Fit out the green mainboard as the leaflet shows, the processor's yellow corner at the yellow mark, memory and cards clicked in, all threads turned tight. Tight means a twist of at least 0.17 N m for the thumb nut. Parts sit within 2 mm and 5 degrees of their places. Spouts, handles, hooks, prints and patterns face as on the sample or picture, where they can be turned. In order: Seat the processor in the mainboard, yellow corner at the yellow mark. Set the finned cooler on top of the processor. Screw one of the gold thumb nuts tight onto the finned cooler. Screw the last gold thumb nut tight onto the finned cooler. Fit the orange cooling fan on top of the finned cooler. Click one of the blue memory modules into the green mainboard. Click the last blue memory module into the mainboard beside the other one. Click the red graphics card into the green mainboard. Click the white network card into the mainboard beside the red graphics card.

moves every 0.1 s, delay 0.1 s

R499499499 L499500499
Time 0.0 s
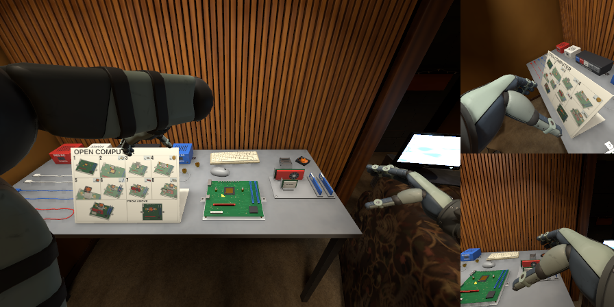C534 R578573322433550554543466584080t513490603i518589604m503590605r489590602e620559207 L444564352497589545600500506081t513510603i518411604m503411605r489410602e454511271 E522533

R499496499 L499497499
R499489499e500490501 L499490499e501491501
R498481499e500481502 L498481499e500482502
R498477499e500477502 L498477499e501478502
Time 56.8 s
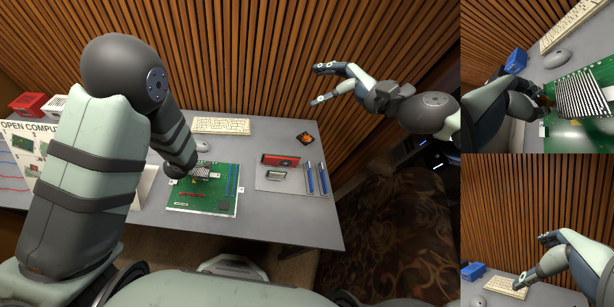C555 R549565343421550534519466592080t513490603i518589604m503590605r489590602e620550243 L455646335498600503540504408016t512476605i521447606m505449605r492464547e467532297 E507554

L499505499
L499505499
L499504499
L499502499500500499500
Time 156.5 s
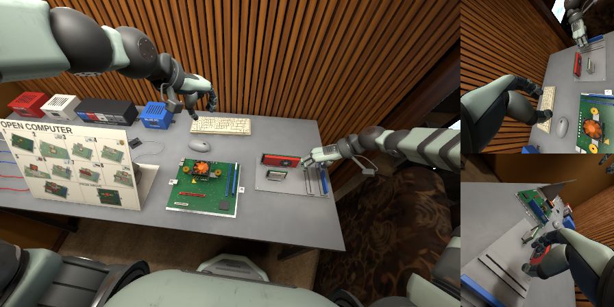C555 R577641330490600500401490511034t513516604i520563606m505563605r492533555e604551275 L480578335501600504429504430032t513483604i520438605m505438605r492466555e422507261 E507554

R531506500
R520503500
R510501499500500500500
R503500499
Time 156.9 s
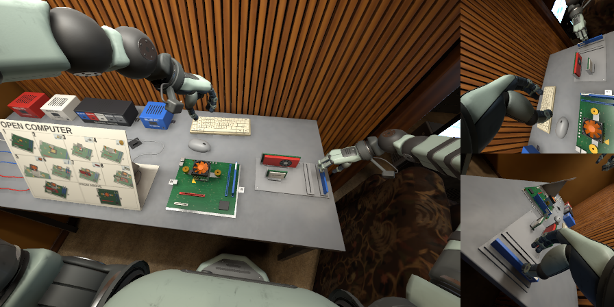C555 R589644330490600500401490511034t513516604i520563606m505563605r492533555e606556274 L480578335501600504429504430032t513483604i520438605m505438605r492466555e421507261 E507554

hold
hold
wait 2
R498499499
R497499500
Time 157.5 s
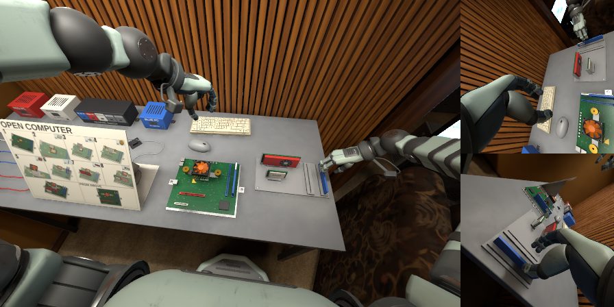C555 R590644330490599500401490511034t513516604i520563606m505563605r492533555e606556274 L480578335501600504429504430032t513483604i520438605m505438605r492466555e421507261 E507554

hold
R498499499
hold
hold
R499501499t500504500i500495500m500497500
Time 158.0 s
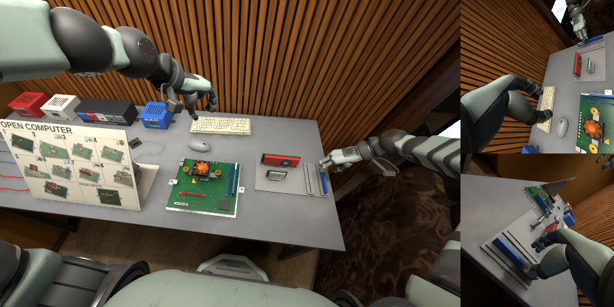C555 R589644330490600500401490511034t513516604i520563606m505563605r492533555e606556274 L480578335501600504429504430032t513483604i520438605m505438605r492466555e422507261 E507554

R499505499t500506500i500494500m500495500
R498510499i500494500
R498514498t500505500i500493500m500495500
R498516498t500504500i500493500m500495500
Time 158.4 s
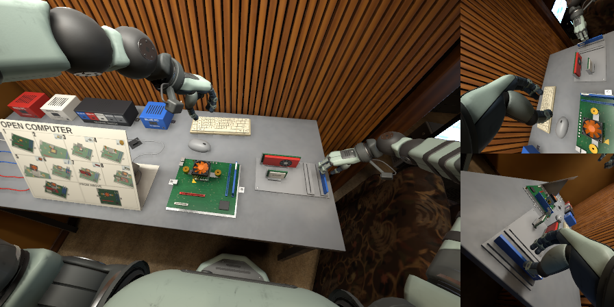C555 R589649330490599500401490511021t513522604i520556606m505557605r492533555e606559276 L480578335501600504429504430032t513483604i520438605m505438605r492466555e422507261 E507554

R498515499501501501500t500504500i500493499m500495500
R498511499t500504500i500493499m500495500
R499507499500500500500t500504500i500494500m500495500
R499502499t500504500i500495500m500495500
